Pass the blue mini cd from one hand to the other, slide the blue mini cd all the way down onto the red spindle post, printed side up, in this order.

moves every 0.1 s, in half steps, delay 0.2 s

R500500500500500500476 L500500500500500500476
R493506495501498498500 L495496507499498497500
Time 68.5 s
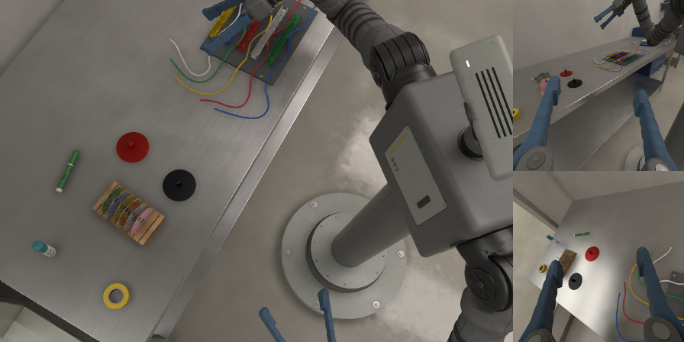C571 R482752423420554476496535593124e574784467 L532768271468514594593524529124e623803221

R486516486504496495500 L488490519499494497500
R468536472510490491500 L475478542497486492500
R451556455516484487500 L464464565494478487500
R436572443519480484500 L455454583491472484500e438506521
R428580436520478482500 L449448592492468482500e419500520
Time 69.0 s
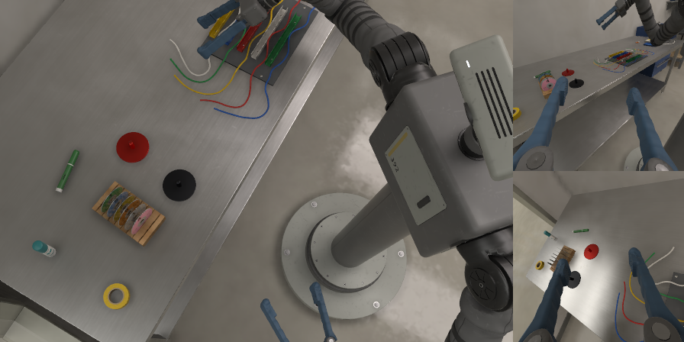C571 R479756420423558475493532594100e572783468 L529766276464517592592521533100e621804222

R427584433521476480500e429442511 L445446597492468482500e401490517
R425586432521476480500e424430509 L445444597492466482500e387474514
R428584436521476480500e419424503 L446446590494468483500e380464516
R431580439520478482500e416434491 L449450581495472485500e385460520
R434578444520478482500e410472465 L448460561498478493500
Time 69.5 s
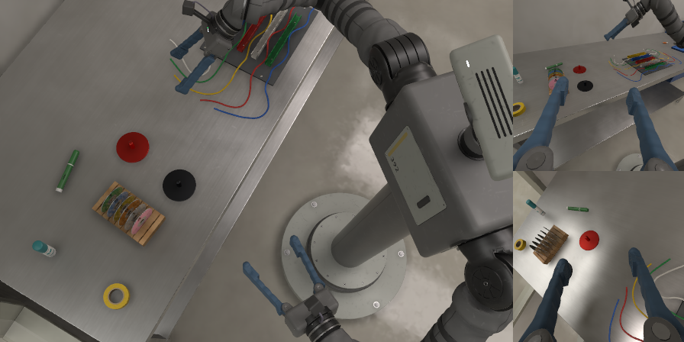C571 R463774405437573473481519596100e559771471 L518755296447529580585512552100e603803225

R430578443520478482500e401518434 L443472536507488505500
R428580438520476482500e397548406 L437486508513496516500
R424582430521476480500e397556389 L433496485520504527500
R425582428521474480500 L432502470522510532500
R429580429521476480500 L433506461523510535500
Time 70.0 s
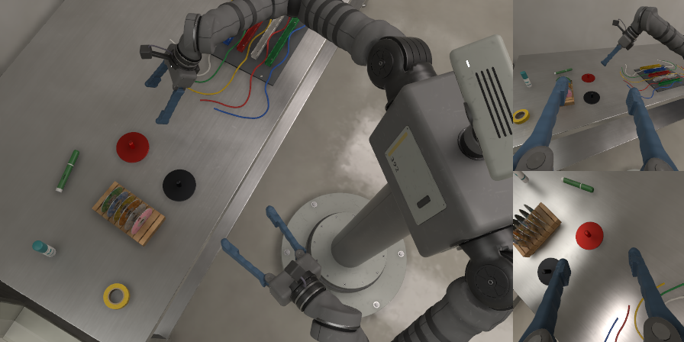C571 R448791393453585476467508594100e538766462 L505748306439526575579510561100e586799231

R435572436519478484500 L439506464522510532500
R449556450515484489500 L453504471518506526500
R466538465511488494500 L469502481512504518500
hold
R493506491503498499500 L495500496
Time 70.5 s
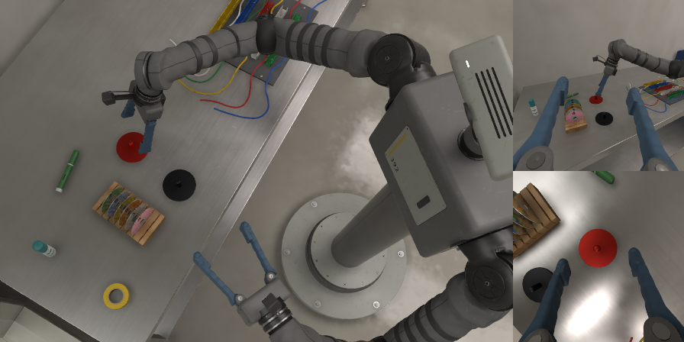C571 R434807380469593482453501588100e520774438 L492749299442501581580519557100e590807240

R499502497
hold
R500500500
R498502499500500500460
R496510499500500500460
R494522498500500500460
